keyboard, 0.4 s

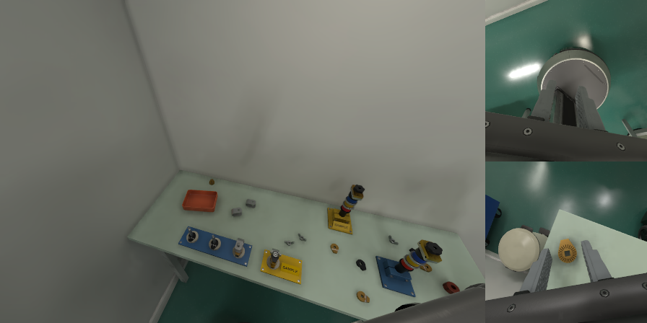R 775 714 38, 13 90 -42, -96 0 -29, 44. L -283 729 0, 0 100 0, 74 0 67, 30. Base. Camera 747, 0 67 74, 100 0 0

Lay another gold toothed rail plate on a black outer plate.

R> a1 f15 x40
